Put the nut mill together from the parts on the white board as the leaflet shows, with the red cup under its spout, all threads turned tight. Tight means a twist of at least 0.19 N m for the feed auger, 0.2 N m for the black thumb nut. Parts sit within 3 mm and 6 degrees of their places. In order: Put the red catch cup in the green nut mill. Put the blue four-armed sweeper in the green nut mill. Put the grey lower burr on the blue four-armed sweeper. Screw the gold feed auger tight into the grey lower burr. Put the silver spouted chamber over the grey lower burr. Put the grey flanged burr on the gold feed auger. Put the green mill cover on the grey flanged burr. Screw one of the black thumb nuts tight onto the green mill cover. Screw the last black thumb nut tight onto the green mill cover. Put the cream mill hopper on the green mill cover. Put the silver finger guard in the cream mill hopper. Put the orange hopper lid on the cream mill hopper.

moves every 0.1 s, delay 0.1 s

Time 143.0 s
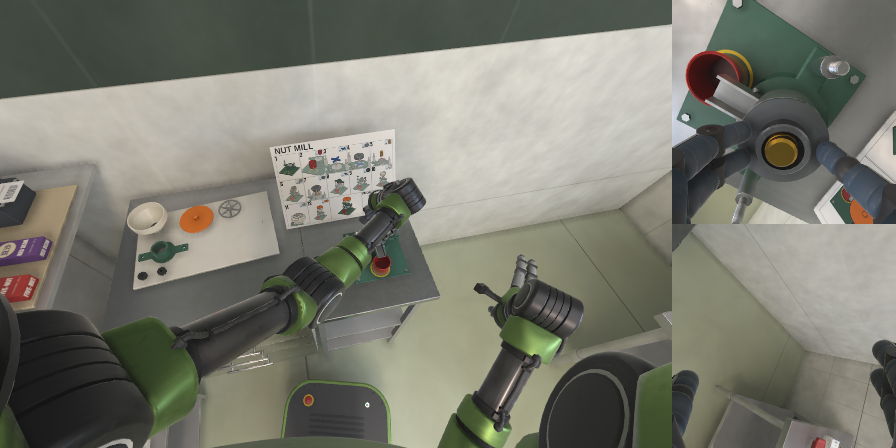C557 R603670316541562566533422553126t500425646i512574647m488574647e543656221 L532701377500600498438502579049t500534646i512468647m488468646e488633298

L499485499t500499499
L497482499t500503499i500497500m500497499
L487479498500499500500t500510499i500490500m500491499
L475478497499497500500t500510500i500491500
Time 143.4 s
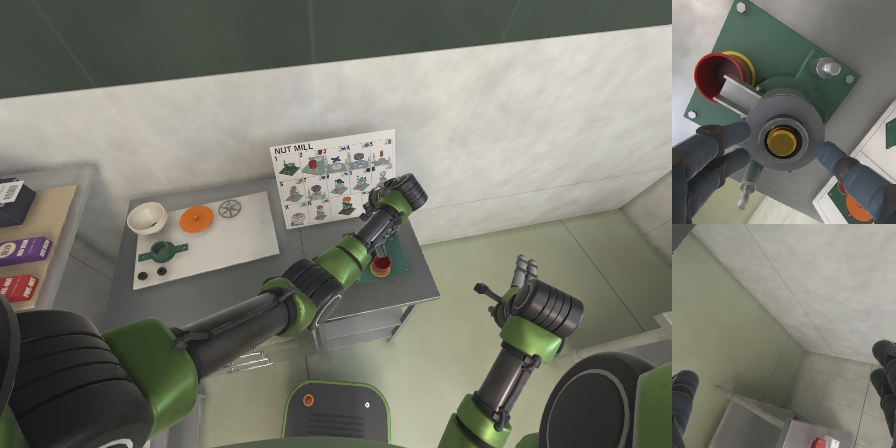C557 R603670316541562566533422553126t500425646i512574647m488574647e543656221 L531696376500600498438502579051t500534645i512466647m488466647e487634297

L460478497500494500500
L449481496500493500500m500497500
L440488496500493500500
L436495496500493500500
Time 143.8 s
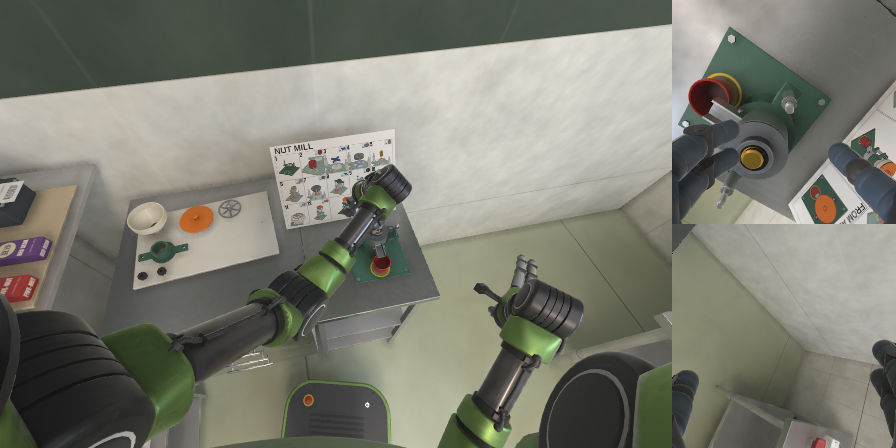C557 R603670316541562566533422553126t500425646i512574647m488574647e543656221 L517689375501600498433502574067t500543646i512459647m488459646e480640294

L435501496500493500500
L435505495500493501500
L435507495500493501500
L435507496500493501500
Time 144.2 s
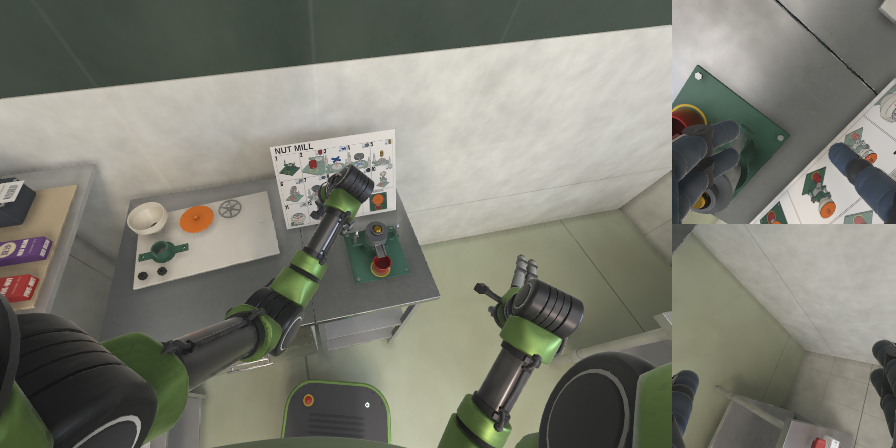C557 R603670316541562566533422553126t500425646i512574647m488574647e543656221 L494690374501600498427502568068t500543646i512459647m488459646e468647288

L435508496500493501500
L435508496500493501500
L435508496500493501500
L435508496501493500500
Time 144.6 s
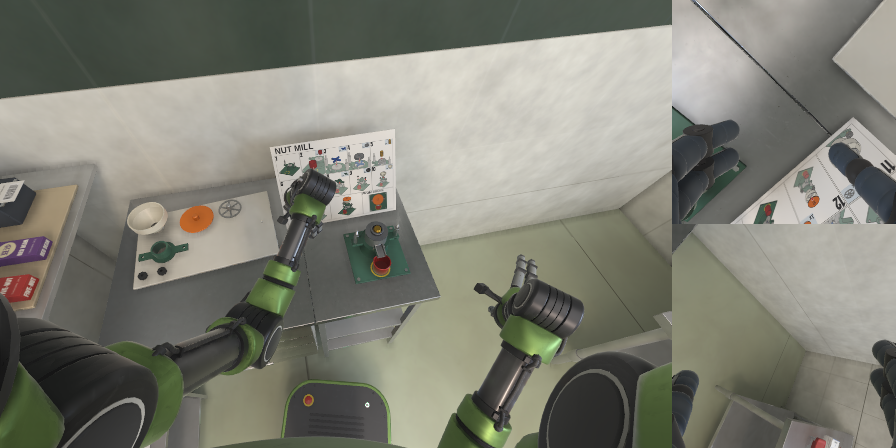C557 R603670316541562566533422553126t500425646i512574647m488574647e543656221 L471693373501600498421502562068t500543646i512459647m488459646e459652283

L435508496501493501500
L436508496501493501500
L436508496500493501500
L436508496500493500500
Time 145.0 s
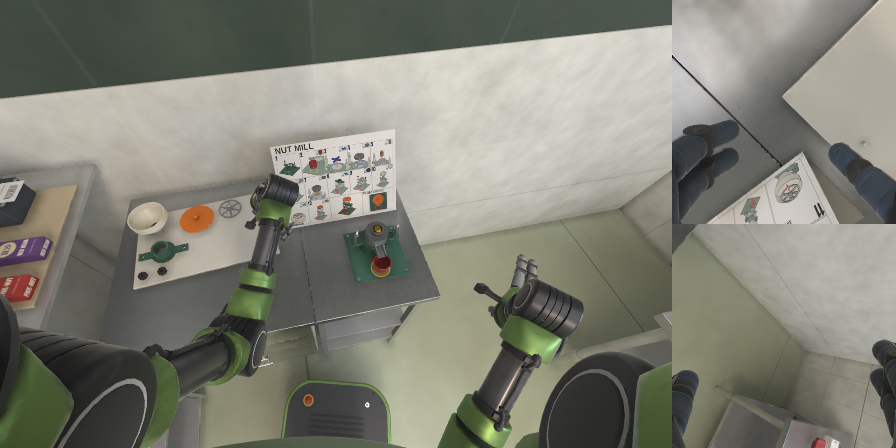C557 R603670316541562566533422553126t500425646i512574647m488574647e544656221 L448696372501600499416501555068t500543646i512459647m488459646e451654278

L435509495500494501500
L435509495501494501500
L436508496501493501500
L436508496501493501500
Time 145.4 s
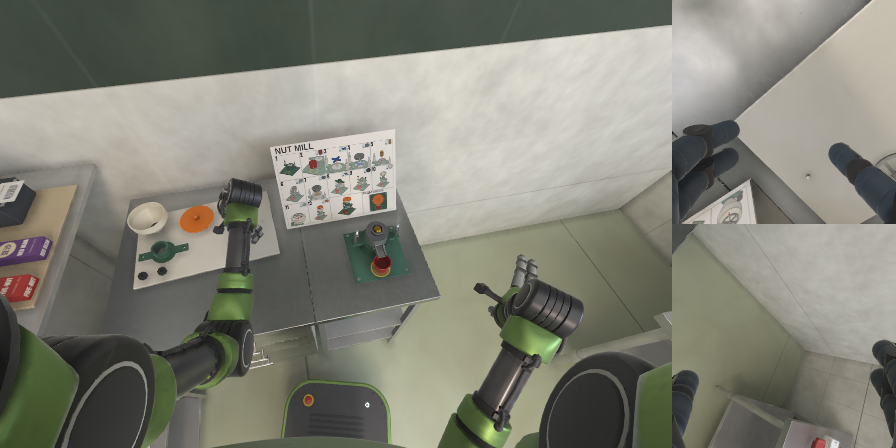C557 R603670316541562566533422553126t500425646i512574647m488574647e544656221 L425699370501600499412501548068t500543646i512459647m488459646e445655276

L436507496500493501500
L436508496500493501500
L436508496501493501500
L436508496501493501500
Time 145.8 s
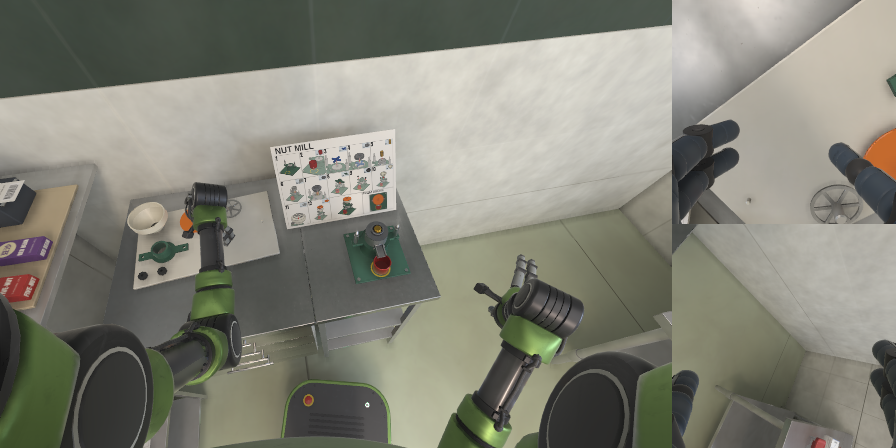C557 R603670316541562566533422553126t500425646i512574647m488574647e544656221 L402702369500600499408501540068t500543646i512459647m488459646e439654278

L436508496501493501500
L436508496500494500500
L436509497500494500500
L437509497501494501500
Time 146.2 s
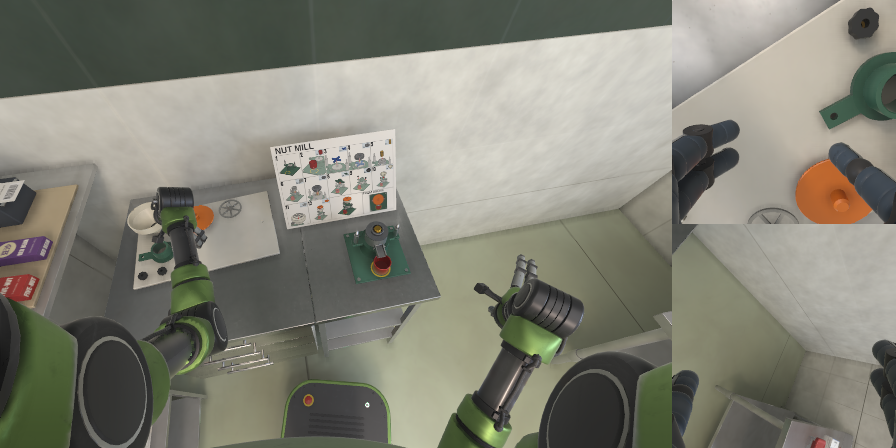C557 R603670316541562566533422553126t500425646i512574647m488574647e544656221 L379706368501600500405501532068t500543646i512459647m488459646e432651282

L441510498501494501500
L447510500501495501500
L457510501500496501500
L466509502
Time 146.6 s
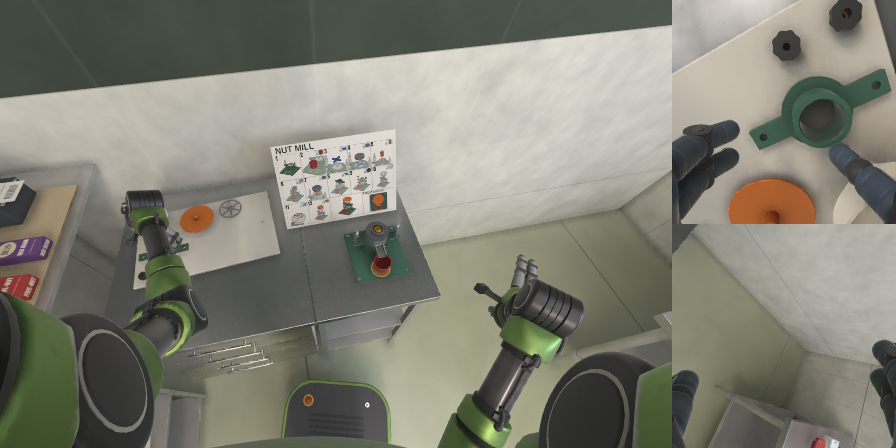C557 R603670316542562566533422553126t500425646i512574647m488574647e544656221 L358710367501600500403501526068t500543646i512459647m488459646e422646289

L480505501
L491501500501499501500
hold
hold
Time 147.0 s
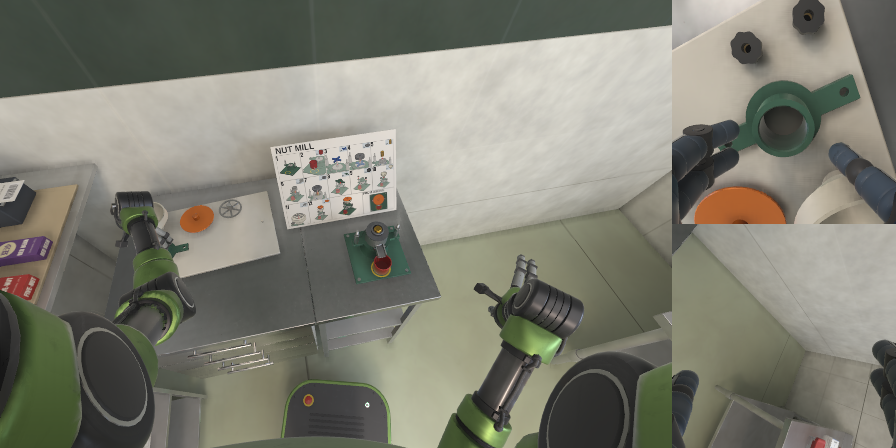C557 R603670316542562566533422553126t500425646i512574647m488574647e544656221 L351712368500600500403500524068t500543646i512459647m488459646e416642293

hold
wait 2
L502499500
L503499500
hold
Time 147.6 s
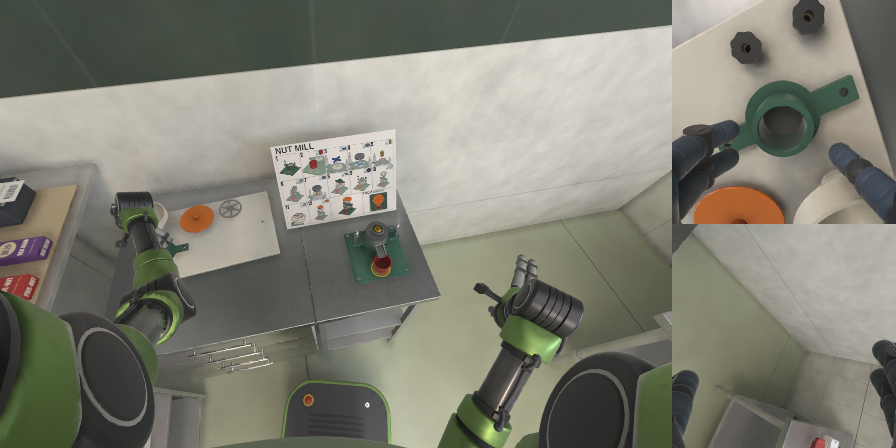C557 R603670316542562566533422553126t500425646i512574647m488574647e544656221 L351712368500600500403500524068t500543646i512459647m488459646e416642293

hold
hold
L500508496
L500516495
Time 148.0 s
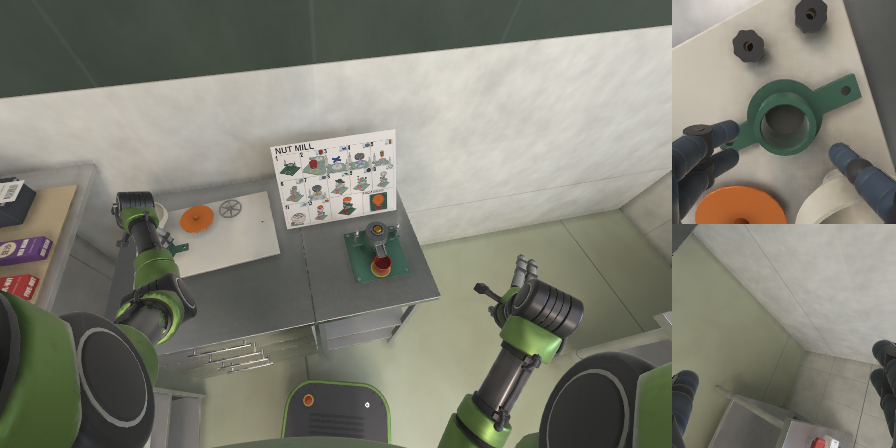C557 R603670316542562566533422553126t500425646i512574647m488574647e544656221 L351712368500600500403500524068t500543646i512459647m488459646e416642293

L500521495
L500519497
L500515498500500500500
L501509499
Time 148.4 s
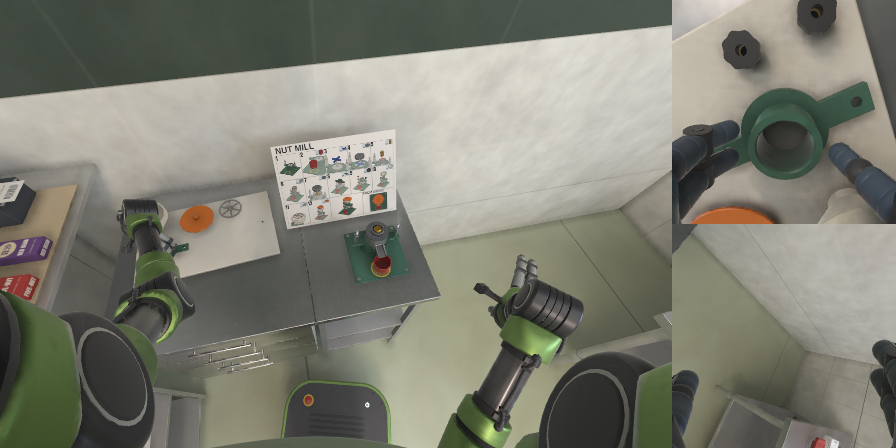C557 R603670316542562566533422553126t500425646i512574647m488574647e544656221 L351720367500600500403500523068t500543646i512459647m488459646e416641293

L501504499
hold
hold
Lt500496500i500504500m500504500
Lt500495500i500505500m500505500
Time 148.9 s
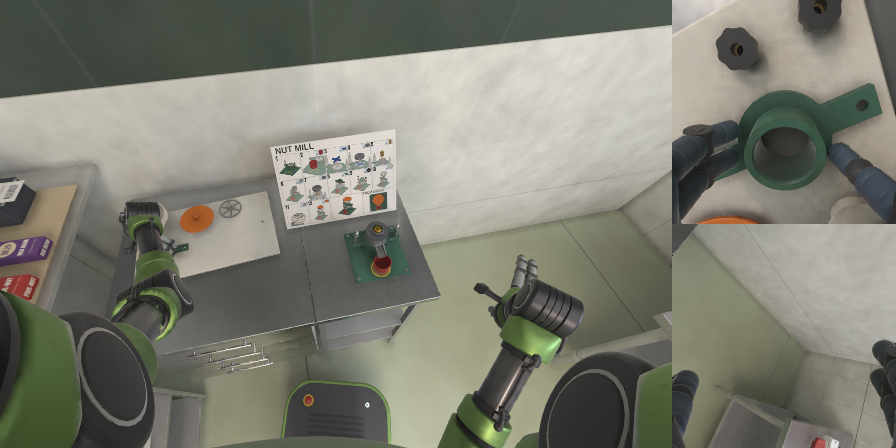C557 R603670316542562566533422553126t500425646i512574647m488574647e544656221 L351722367500600500403500523068t500543646i512459647m488459646e415641294

Lt500495500i500505500m500505500
Lt500495500i500505500m500505500
Lt500495500i500505500m500505500
Lt500495500i500505500m500505500
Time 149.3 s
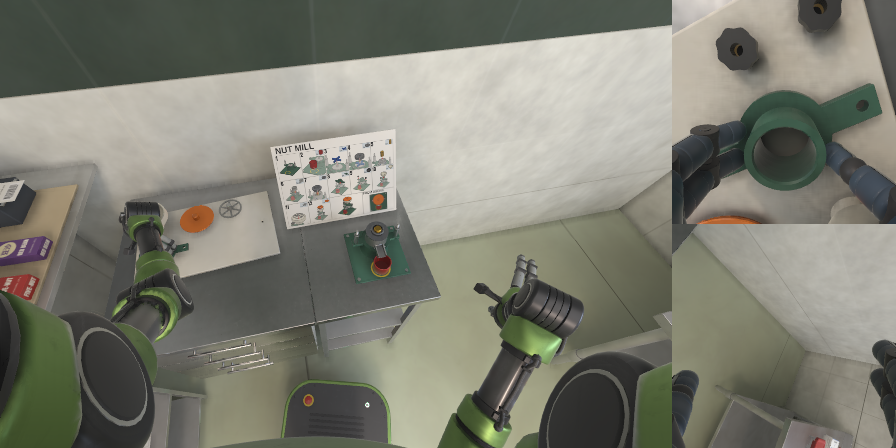C557 R603670316542562566533422553126t500425646i512574647m488574647e544656221 L351722367500600500403500524056t500537646i512464647m488464646e415641294

Lt500499500i500505500m500505500
Lt500501500i500505500m500505500
Lt500499500i500501500m500501500
Lt500492498i500504499m500503499
Lt500485496i500508498m500507498
Lt500481495i500512497m500512497
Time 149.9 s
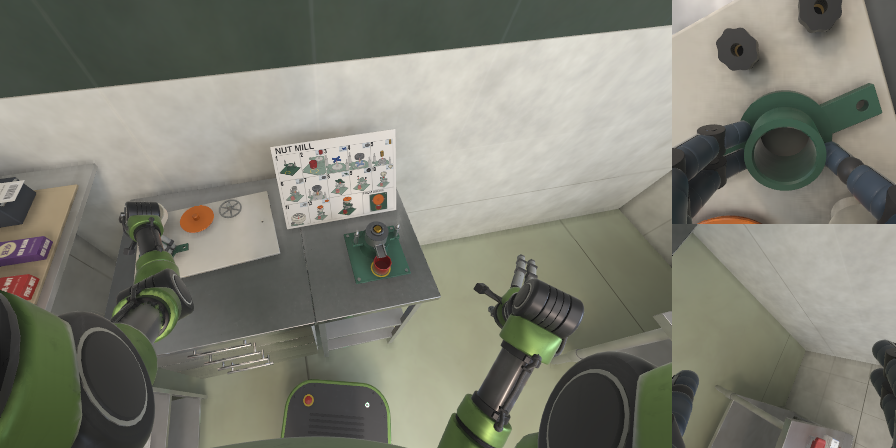C557 R603670316542562566533422553126t500425646i512574647m488574647e544656221 L351722367500600500403500524050t500535645i512468647m488468646e415641294

Lt500483496i500513497
L501497499i500514497m500513497
L501495499
L501490499
